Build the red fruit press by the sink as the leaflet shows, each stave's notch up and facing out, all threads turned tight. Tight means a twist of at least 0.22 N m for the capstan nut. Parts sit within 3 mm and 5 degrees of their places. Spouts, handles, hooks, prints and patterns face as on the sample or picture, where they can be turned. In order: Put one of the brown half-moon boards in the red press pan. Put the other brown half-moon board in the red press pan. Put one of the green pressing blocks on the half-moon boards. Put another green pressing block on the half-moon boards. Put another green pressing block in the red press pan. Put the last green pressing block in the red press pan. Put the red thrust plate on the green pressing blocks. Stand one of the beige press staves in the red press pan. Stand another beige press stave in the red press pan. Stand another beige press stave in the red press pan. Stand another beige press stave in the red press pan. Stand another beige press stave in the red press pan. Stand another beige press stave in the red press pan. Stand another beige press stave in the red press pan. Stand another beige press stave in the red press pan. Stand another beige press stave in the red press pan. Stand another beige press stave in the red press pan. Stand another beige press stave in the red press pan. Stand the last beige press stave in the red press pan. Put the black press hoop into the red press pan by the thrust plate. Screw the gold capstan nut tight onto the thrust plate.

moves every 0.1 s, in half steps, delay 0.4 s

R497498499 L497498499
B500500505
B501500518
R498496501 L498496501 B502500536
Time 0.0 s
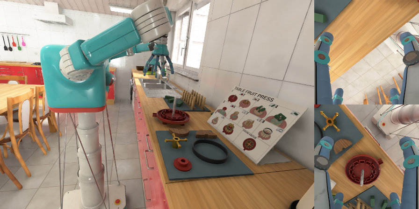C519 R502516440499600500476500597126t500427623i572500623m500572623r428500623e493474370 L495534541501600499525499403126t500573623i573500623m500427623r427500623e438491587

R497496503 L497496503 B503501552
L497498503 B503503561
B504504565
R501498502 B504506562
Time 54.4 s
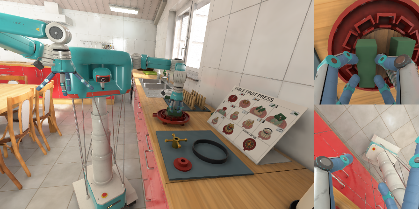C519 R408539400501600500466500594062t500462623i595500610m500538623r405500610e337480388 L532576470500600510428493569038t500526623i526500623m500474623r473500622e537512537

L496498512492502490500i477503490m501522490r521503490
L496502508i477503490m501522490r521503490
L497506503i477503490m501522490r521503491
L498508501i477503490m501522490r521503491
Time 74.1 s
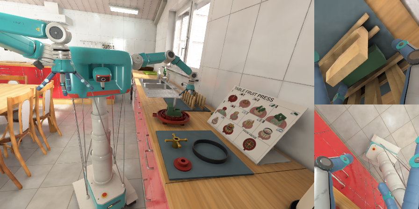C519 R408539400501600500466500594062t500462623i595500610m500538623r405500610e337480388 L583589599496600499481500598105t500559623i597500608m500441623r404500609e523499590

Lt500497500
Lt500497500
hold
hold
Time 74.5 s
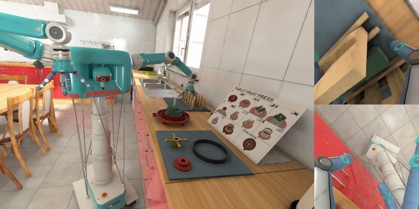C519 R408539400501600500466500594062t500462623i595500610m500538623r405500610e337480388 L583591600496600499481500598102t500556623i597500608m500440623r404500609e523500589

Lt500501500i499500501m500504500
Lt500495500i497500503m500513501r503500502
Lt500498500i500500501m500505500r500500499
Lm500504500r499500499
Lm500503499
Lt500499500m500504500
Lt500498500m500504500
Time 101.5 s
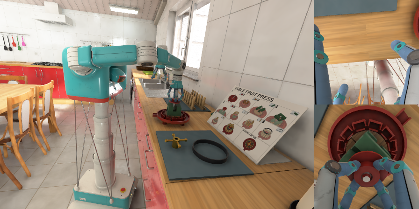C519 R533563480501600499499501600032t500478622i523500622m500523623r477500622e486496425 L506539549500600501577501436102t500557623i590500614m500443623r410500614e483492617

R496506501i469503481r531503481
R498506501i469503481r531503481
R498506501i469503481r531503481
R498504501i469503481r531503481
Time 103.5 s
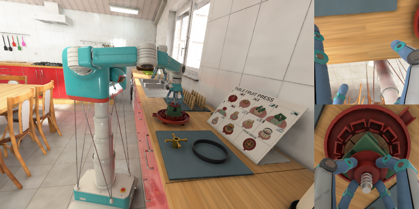C519 R532567480501600499499501600047t500470623i530500623m500530623r470500623e487498426 L506539549500600501577501436102t500557623i590500614m500443623r410500614e483493617

R425460406501500502500
R422468403e445464390
R421470401
R421470401
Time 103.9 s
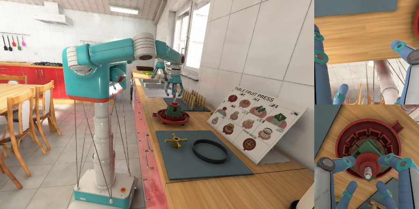C519 R527553473501600499499501600052t500467623i533500623m500533623r468500623e484488416 L506539549500600500577501436102t500557623i590500614m500443623r410500614e483492617

R422472403
R422474405
R435478422e424490432
R454482445e441492456
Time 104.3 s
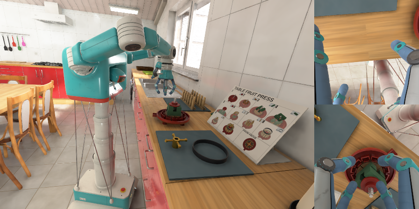C519 R511545453501600500499500600051t500467623i533500623m500532623r467500623e472480392 L506539549500600501577501436102t500557623i590500614m500443623r410500614e483493617

R474488469e466496476
hold
hold
hold
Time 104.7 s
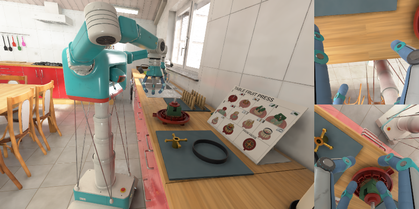C519 R495540433501600500499500600051t500467623i533500623m500532623r467500623e455478374 L506539549500600501577501436102t500557623i590500614m500443623r410500614e482492617

R498498501
hold
hold
hold
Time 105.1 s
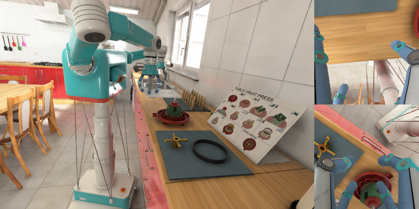C519 R492539429500600500499500600051t500467623i533500623m500532623r467500623e450477371 L506539549500600501577501436102t500557623i590500614m500443623r410500614e482492617

hold
R497498499 B500500499
B498500492
B495500480
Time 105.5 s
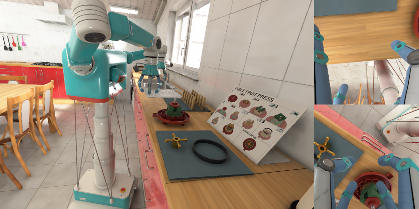C519 R492539429500600500499500600051t500467623i533500623m500532623r467500623e450477371 L506539549500600501577501436102t500557623i590500614m500443623r410500614e482493617

R496498500 B491500466
L495496498 B488499455
B486497445
B484496436
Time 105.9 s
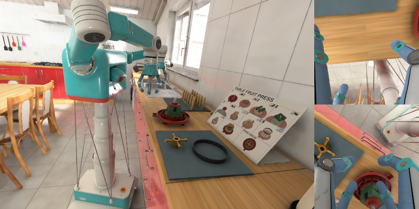C519 R492539429500600500500500600051t500467623i533500623m500532623r467500623e449477370 L506539548500600501576501435102t500557623i590500614m500443623r410500614e483492617

R501498497 B482495425
B481494417
L497496499 B482492413
B482490408
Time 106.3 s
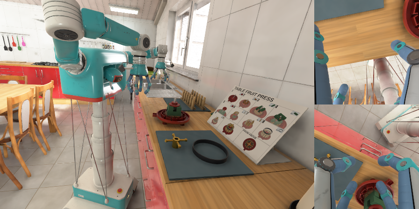C519 R477539422500600500512500599051t500467623i533500623m500532623r467500623e429477369 L506539538500600501568500427102t500557623i590500614m500443623r410500614e492493609

B483489406
R498498501 B485488409
B487486418
B490484430
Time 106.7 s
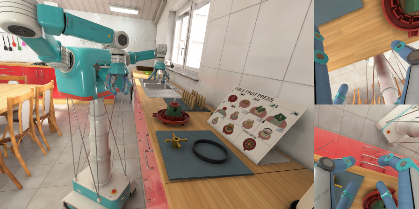C519 R455539413500600500529500596051t500467623i533500623m500532623r467500623e398477370 L504539523500600501554501416102t500557623i590500614m500443623r410500614e503493595

B493482445
B496481465
R503498501 L501500504 B500480479
B503479482
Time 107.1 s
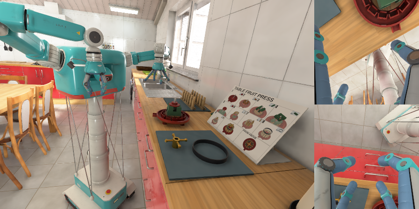C519 R432539409500600500546500589051t500467623i533500623m500532623r467500623e368477376 L501539507500600501538501407102t500557623i590500614m500443623r410500614e513493578

L500498500 B506478481
B509477474
B513476468
B516475461
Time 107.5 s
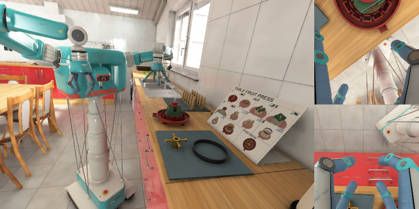C519 R421539406500600500556500583051t500467623i533500623m500532623r467500623e353477381 L500539497500600501527501404102t500557623i590500614m500443623r410500614e519493566

B518473453
L499498498 B519472447
B519470446
B520468446
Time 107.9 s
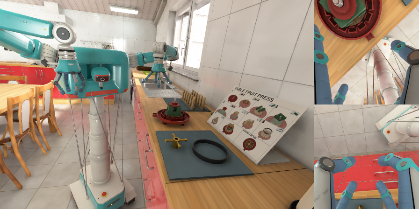C519 R411539400500600500566500575051t500467623i533500623m500532623r467500623e341477384 L501539481500600501514500401102t500557623i590500614m500443623r410500614e529493547

L499498498 B519466449
R499498498 B517464453
B515462460
B513460470
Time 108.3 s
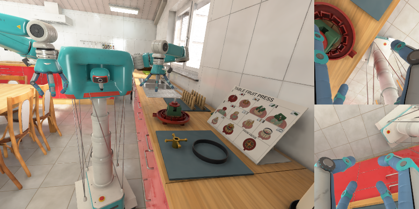C519 R395539393500600500580500560051t500467623i533500623m500532623r467500623e323477392 L500539452500600501494501400102t500557623i590500614m500443623r410500614e541493511

L501498502 B509458482
L501498502 B505456494
B501455507
R500496506500500500500 B494454523
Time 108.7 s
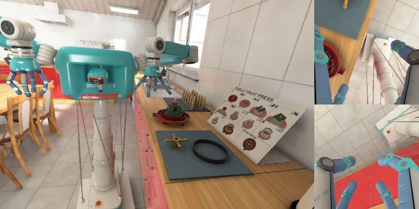C519 R380539388500600500591500543051t500467623i533500623m500532623r467500623e309477401 L494539425500600501474501404102t500557623i590500614m500443623r410500614e546493474

L501496508 B483454534
B471458520
B463461523
R495496504 B459463533
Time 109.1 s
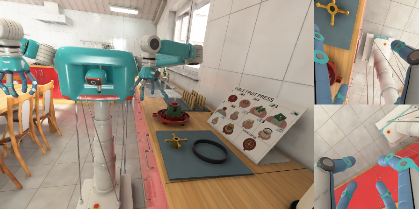C519 R374540385500600500593500535051t500467623i533500623m500532623r467500623e304477405 L491540414500600501466501406102t500557623i590500614m500443623r410500614e547493459

L501498504 B460466533
B465468528
R501500497 B473469517
B484471499
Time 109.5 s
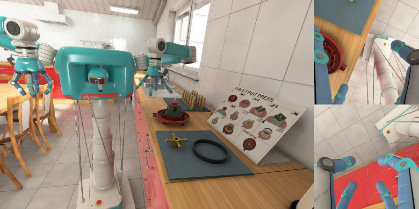C519 R386539390500600500586500550051t500467623i533500623m500532623r467500623e314478398 L496539438500600501482501402102t500557623i590500614m500443623r410500614e544493492

hold
R500500494
L500498496
hold
